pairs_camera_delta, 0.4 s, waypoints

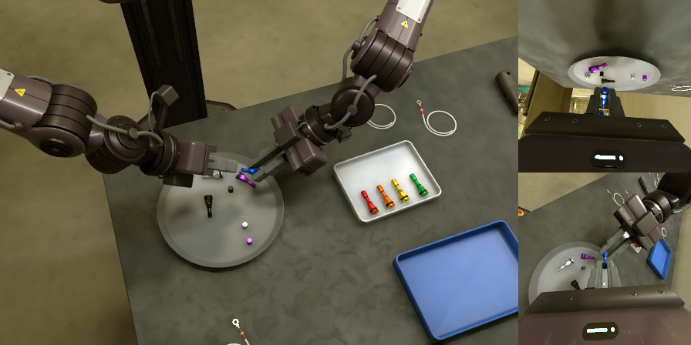R -55 -12 816, 68 12 72, 72 7 -69, 9. L -3 -4 862, -73 52 43, 32 83 -45, 15. Base. Camera 824, 1 -48 -88

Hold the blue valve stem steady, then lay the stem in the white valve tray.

R: position x=+2 y=+1 z=+3 rotation rx=+0.0 ry=+0.1 rz=+0.1 grip=-9 | L: position x=+0 y=-1 z=+1 rotation rx=+0.0 ry=+0.2 rz=+0.0 grip=-15 | base forward=+0 left=+0 turn_left=+0.0
